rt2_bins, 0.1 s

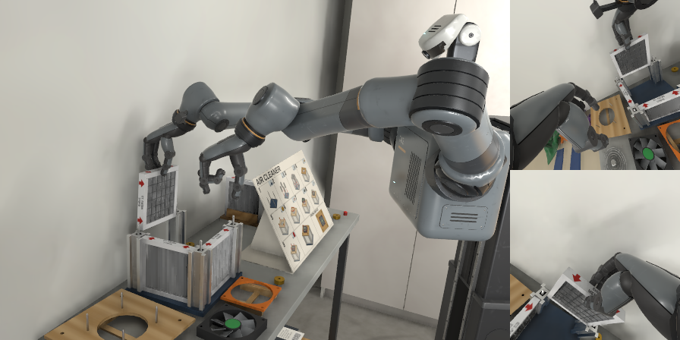R 740 -133 313, 3 10 -99, 93 -37 -1, 16, tips 17 28 124, 25 60 125, 6 60 124, -14 58 121. L 559 119 354, 0 -1 -100, -98 20 0, 31, tips 17 -13 124, 26 -79 125, 6 -43 74, -13 -40 67. Base. Camera 502 1084 697, -1 -96 -29, -100 0 6

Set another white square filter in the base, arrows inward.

0 127 128 127 128 128 130 253 128 128 128 128 128 128 128 128 128 128 128 128 128 128 128 128 128 128 172 128 128 128 128 128 128 128 128 128 128 128 128 128 128 128
